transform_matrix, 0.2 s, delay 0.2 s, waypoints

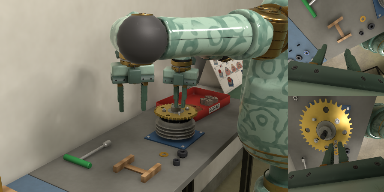R 357 34 980, 0 0 -100, -96 -29 0, 12. L 359 305 1052, 0 1 -100, -71 -70 0, 49. Base. Camera -196 1081 1402, 53 -79 -32, -83 -56 0
right matrix: 0.295 -0.956 0.003 0.357 -0.956 -0.295 -0.003 0.034 0.004 -0.002 -1.000 0.980; gripper: 0.012
left matrix: 0.705 -0.709 -0.001 0.359 -0.709 -0.705 0.006 0.305 -0.005 -0.003 -1.000 1.052; gripper: 0.049
base: 0.000 0.000 0.000

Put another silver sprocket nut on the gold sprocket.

right matrix: 0.292 -0.956 0.004 0.358 -0.956 -0.292 -0.003 0.034 0.004 -0.003 -1.000 0.975; gripper: 0.009
left matrix: 0.699 -0.715 -0.002 0.359 -0.715 -0.699 0.004 0.304 -0.004 -0.001 -1.000 1.052
